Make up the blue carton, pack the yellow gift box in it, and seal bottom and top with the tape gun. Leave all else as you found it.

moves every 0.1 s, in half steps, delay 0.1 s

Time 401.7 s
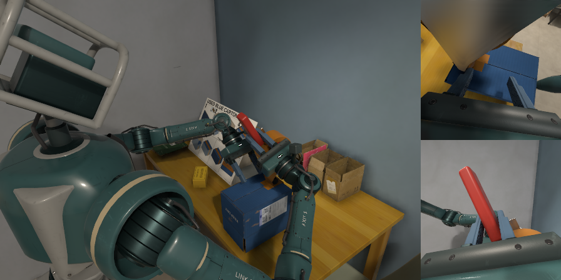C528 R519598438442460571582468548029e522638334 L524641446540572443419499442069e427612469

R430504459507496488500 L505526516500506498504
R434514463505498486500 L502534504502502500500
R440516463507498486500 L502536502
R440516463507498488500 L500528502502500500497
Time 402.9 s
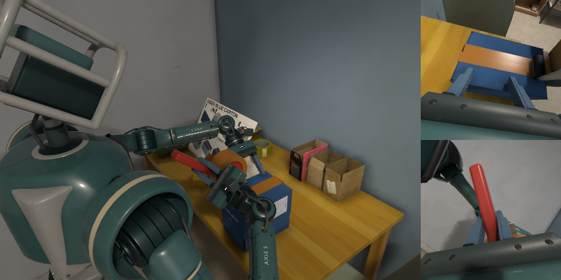C528 R478605412427470561561430538023e509644309 L526645449538569438415500448071e432611466

R492504496500500500500
hold
hold
R490502492500500500500
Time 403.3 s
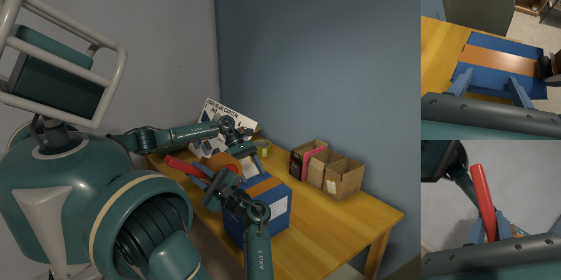C528 R476606411426471561559428537023e507645307 L526645449538569438415500448071e432611466

R477504485
R473498483500500500500
R475494485
R479492487
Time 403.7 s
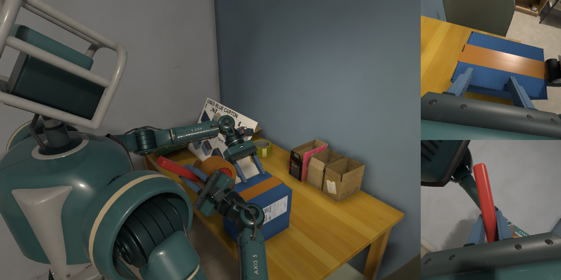C528 R471606407426471561559428537022e505644303 L526645449538569438415500447070e432611466

R481494489
R488508495
R494522498504500496500
R502528502506500492500
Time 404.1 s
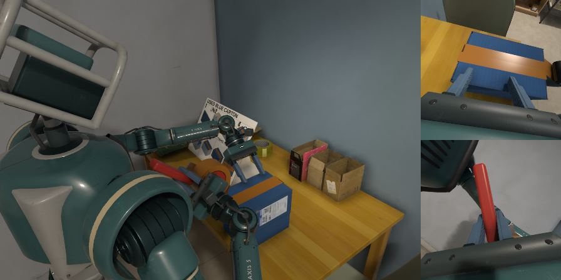C528 R467607405426471561558427536022e502644300 L526645449538569438415500448070e432611466

R508526506506500492500
R510520508506500492500
R510514508506500490500
R510510508506500492500
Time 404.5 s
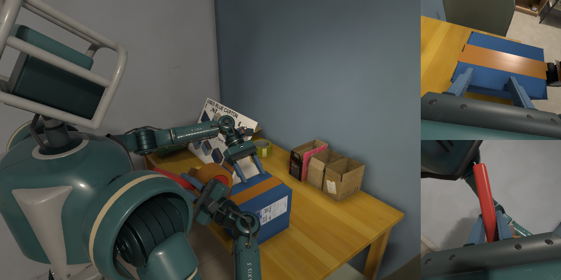C528 R468612406425473560554423533022e501645301 L526645449538569438415500448071e432611466

R508512506504500494500
R504520502506500490500
R500528500507500488500
R496532498509502486500e496500494
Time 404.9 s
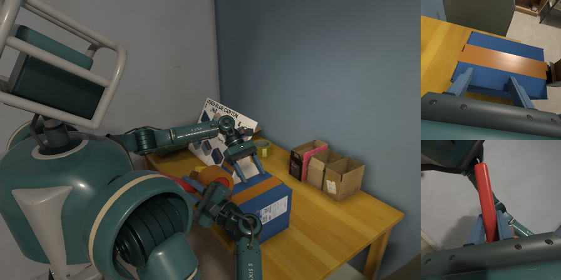C528 R468616406423474559551421532023e500646301 L526645449538569438415500447070e432611466

R496532498509502486500
R496530498507500486500
R496528498507500486500
R500520500
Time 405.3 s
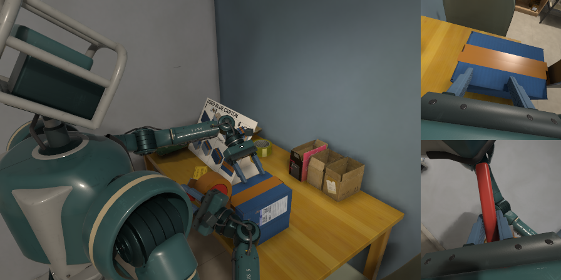C528 R466622405422477558547417529023e499646300 L526645449538569438415500447070e432611466

hold
R504500504504500494500
hold
R508498504
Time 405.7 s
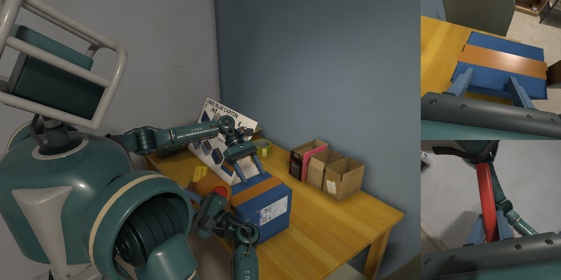C528 R466623405421478558545416529023e498647300 L526645449538569438415500447070e432611466

R516484509498502504500
R527470517491502514500
R533466519489500519500
R533468521489500521500
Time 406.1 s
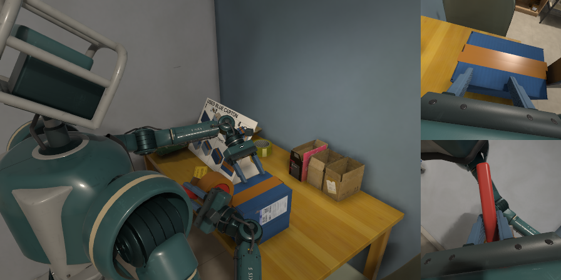C528 R469619407424474559552421533023e500646301 L526645449538569438415500448071e432611466

R533470521487500523500
R535472522487500523500
R535474522487500523500
R533478523489502521500
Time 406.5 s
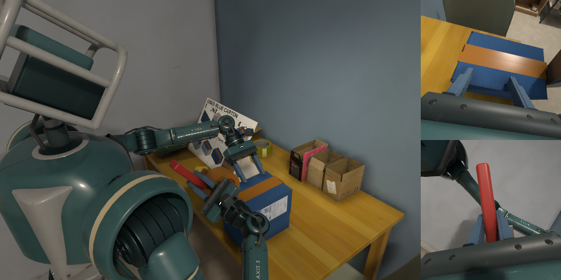C528 R477612412430467563567439542023e503646305 L526645449538569438415500447070e432611466

R523488513494500510500
R508496504500500502500
R492496494
R481490489500500500500
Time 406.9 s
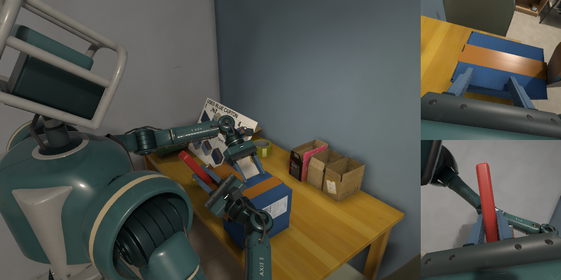C528 R479610412432465564570444544023e504646305 L526645449538569438415500448071e432611466

R490472492496500504500
R506454498496500506500
R516444501496500508500
R520440505496500508500
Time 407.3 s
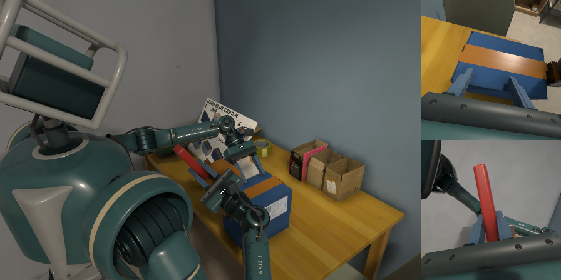C528 R479603411434464565573448545022e506644304 L526645449538569438415500447071e432611466

R522436507496500508500e538476508
R522440505496500508500
R514464503496500506500
hold
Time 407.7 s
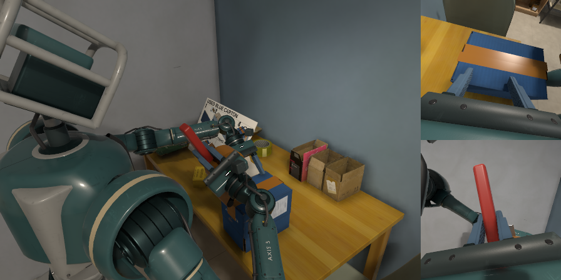C528 R483590412436462567576455547022e513639306 L526645449538569438415500447071e432611466

hold
hold
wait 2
R504502504
hold
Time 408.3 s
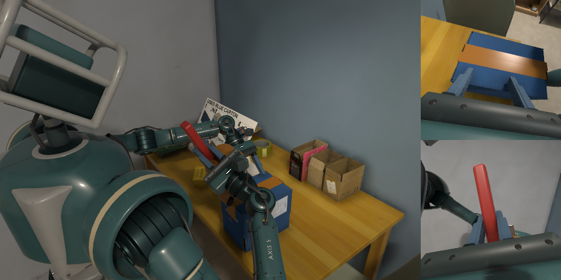C528 R483590412436462567576456547022e514639306 L526645449538569438415500447070e432611465

hold
hold
R545486512500500502500 L498508502
R589472522496500506500 L494486500
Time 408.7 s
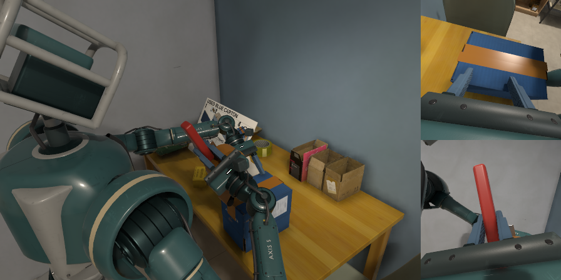C528 R484590412436462567576456548022e514639306 L525645449538569438415500447070e432611465

R605466525496500506500 L478470493
R599464522498500506500 L453460484504500500500
R599462522496500508500 L429466475502500502500
R601466524496500508500 L417470470502500502500
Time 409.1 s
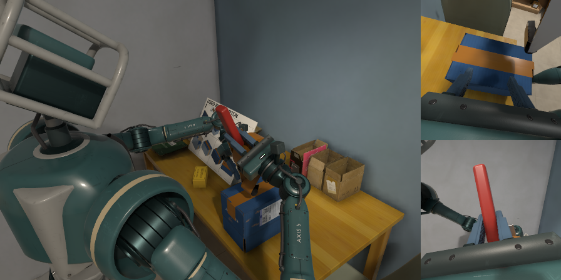C528 R510582418438461568579464550022e523634316 L516638446537571441415500447070e421612473

R601466524496500506500 L409472468502500502500
R591468522496500506500 L409470468e425516527
R555480514 L409470468500500502500e431510523
L409472468502500504500
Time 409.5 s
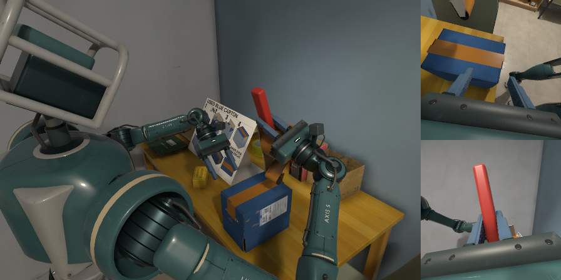C528 R528576423440460569580469551022e530628324 L496632439537573443416501446070e404615480

R500498500 L406470466
L413472468500502502500
L447484480500502502500
hold
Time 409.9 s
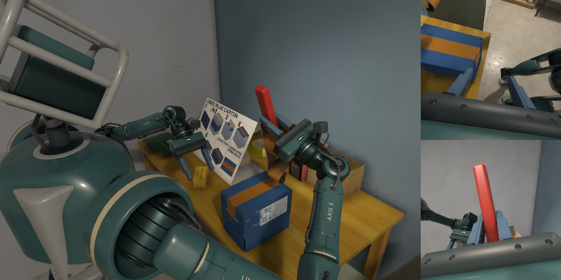C528 R528576423440460570580469551022e530628324 L479627433536574444416501446070e392614483

L498500500
hold
hold
hold
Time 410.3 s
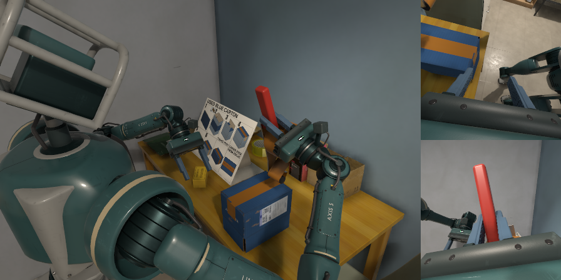C528 R529576423440460570580469551022e530628324 L479627433536574443415500447070e392614483

R498498498
R496498498
hold
hold
R498498500
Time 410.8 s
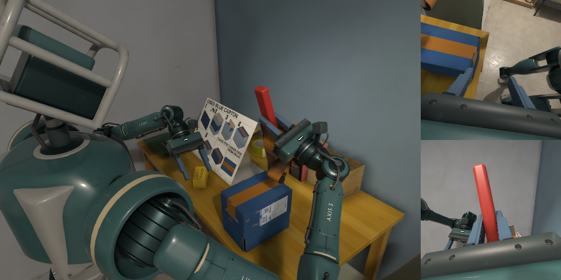C528 R528576423440460570580469551022e530628324 L479627433536574443415500447070e392614483

hold
B502498500
B509493500
B519485500
B529478500
B536472500
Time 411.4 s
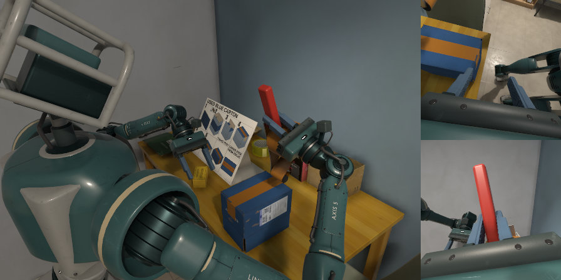C528 R535576424440460570580469551022e539628325 L486627434536574443415500447070e401614485

L502500500 B539470500
R500498500502500500500 B538470501
B535473501
B528478500
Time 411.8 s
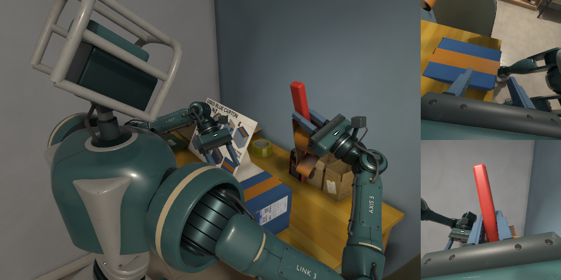C528 R556576427440460569580469551022e560629329 L507627438536574443415500447070e422614488

B519486500
B508494500
hold
hold
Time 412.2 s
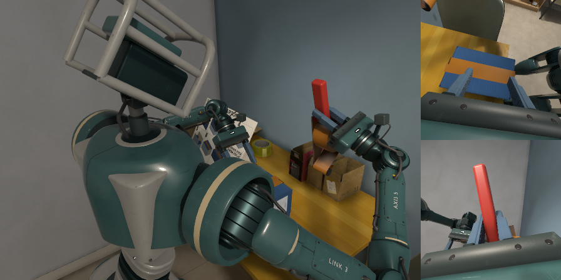C528 R565576429440460569580469551022e566629330 L516627439536574443415500447070e429614489

hold
hold
hold
hold
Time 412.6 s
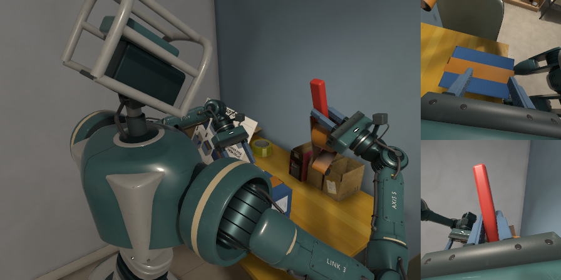C528 R564576429440460569580469551022e566629330 L516627439536574443415500447070e428614489

R495524526477504489500
R492550550455508480500
R494560556449510476500
R494562554449510474500
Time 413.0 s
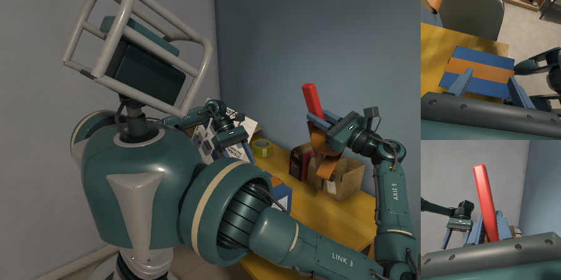C528 R563585437440487579579474555022e571620329 L516627439536574443415500447070e428614489

R496560552447510474500
R498562550447510476500
R500566550447510476500
R500574548449510476500
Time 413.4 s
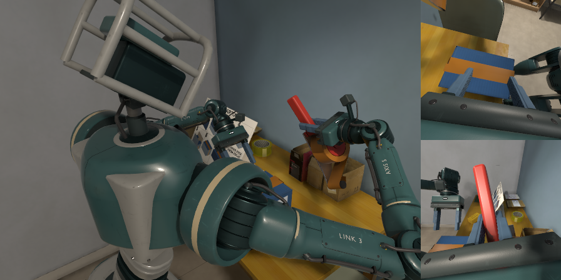C528 R563600449447530579579484559022e577607335 L516627439536574444415500447070e428614489

R500584546455510478500
R498594542459508480500
R498602542459506482500
R500604542461506482500
